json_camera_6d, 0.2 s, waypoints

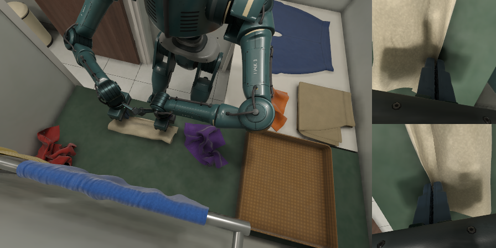R -271 -38 779, -4 36 93, -26 90 -36, 2. L -91 3 771, -3 35 94, 26 -90 35, 2. Base. Camera 1530, 5 -36 -93
{"right": {"position": [-0.271, -0.038, 0.779], "rotation": [0.964, 0.260, -0.058, -0.263, 0.896, -0.359], "gripper": 0.002}, "left": {"position": [-0.091, 0.003, 0.771], "rotation": [-0.965, -0.256, 0.060, 0.261, -0.901, 0.347], "gripper": 0.002}, "base": [0.000, 0.000, 0.000]}

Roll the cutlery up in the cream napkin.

{"right": {"position": [-0.270, -0.041, 0.784], "rotation": [0.964, 0.260, -0.058, -0.264, 0.895, -0.359], "gripper": 0.000}, "left": {"position": [-0.089, 0.000, 0.776], "rotation": [-0.965, -0.256, 0.060, 0.261, -0.900, 0.348], "gripper": 0.005}, "base": [0.000, 0.000, 0.000]}
